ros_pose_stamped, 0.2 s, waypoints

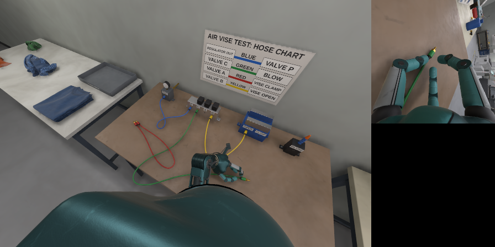R 387 -79 43, 16 -83 -54, -80 -43 42, 23, tips 0 -20 153, 17 10 153, -17 10 153. Base. Camera 94 38 711, 52 30 -80, 51 -86 0
pose: {position: {x: 0.3866, y: -0.0791, z: 0.0428}, orientation: {x: 0.799, y: -0.363, z: 0.277, w: 0.392}}
gripper: {position: 0.0231}
thumb: {thumb_x: 0.0000, thumb_y: -0.0203, thumb_z: 0.1528}
index: {index_x: 0.0170, index_y: 0.0098, index_z: 0.1526}
middle: {middle_x: -0.0170, middle_y: 0.0098, middle_z: 0.1525}
base: {forward: 0.0000, left: 0.0000, turn_left: 0.000}

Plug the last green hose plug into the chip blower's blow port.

pose: {position: {x: 0.3899, y: -0.0958, z: 0.0347}, orientation: {x: 0.806, y: -0.346, z: 0.285, w: 0.386}}
gripper: {position: 0.0221}
thumb: {thumb_x: 0.0000, thumb_y: -0.0197, thumb_z: 0.1528}
index: {index_x: 0.0160, index_y: 0.0098, index_z: 0.1526}
middle: {middle_x: -0.0160, middle_y: 0.0098, middle_z: 0.1525}
base: {forward: 0.0002, left: 0.0000, turn_left: -0.001}
